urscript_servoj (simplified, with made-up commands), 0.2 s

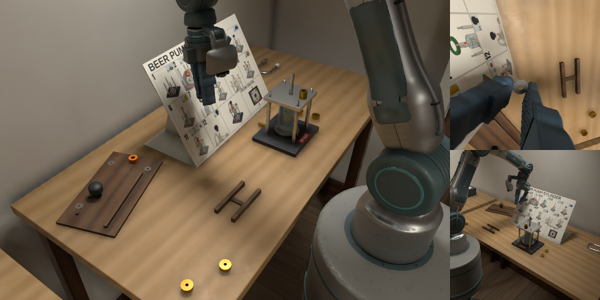R joints 1 23 98 5 69 -71, 525 12 188, -17 8 -98, -91 36 19, 16. Torso joints 125. Base. Camera -65 611 695, 52 -58 -62, -75 -66 0
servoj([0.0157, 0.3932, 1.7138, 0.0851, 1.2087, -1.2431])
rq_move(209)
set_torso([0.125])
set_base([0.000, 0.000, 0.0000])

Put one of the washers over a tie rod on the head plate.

servoj([0.1181, 0.3760, 1.7422, 0.0653, 1.2053, -1.3369])
rq_move(217)
set_base([0.000, 0.000, 0.0001])
